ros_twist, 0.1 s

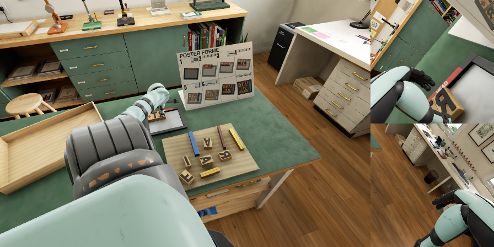R 413 -224 1061, 0 0 -100, 100 0 0, 81, tips 13 -10 103, 18 89 104, 3 90 105. L 245 738 847, -4 0 -100, -21 -98 1, 57, tips 13 -5 105, 18 -74 105, 3 -74 105. Base. Head 61 46. Camera 48 72 1475, 31 61 -73, 88 -48 -3

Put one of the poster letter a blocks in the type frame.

right_twist: {linear: {x: 0.000, y: 0.000, z: 0.000}, angular: {x: 0.00, y: 0.00, z: 0.00}}
right_gripper: {position: 0.081}
right_thumb: {thumb_x: 0.000, thumb_y: 0.000, thumb_z: 0.000}
right_index: {index_x: 0.000, index_y: 0.000, index_z: 0.000}
right_middle: {middle_x: 0.000, middle_y: 0.000, middle_z: 0.000}
left_twist: {linear: {x: 0.000, y: -0.003, z: 0.005}, angular: {x: 0.00, y: 0.00, z: 0.00}}
left_gripper: {position: 0.056}
left_thumb: {thumb_x: 0.000, thumb_y: 0.000, thumb_z: 0.000}
left_index: {index_x: 0.000, index_y: 0.000, index_z: 0.000}
left_middle: {middle_x: 0.000, middle_y: 0.000, middle_z: 0.000}
cmd_vel: {linear: {x: 0.000, y: 0.000}, angular: {z: 0.00}}
head: {pan: 0.00, tilt: 0.00}
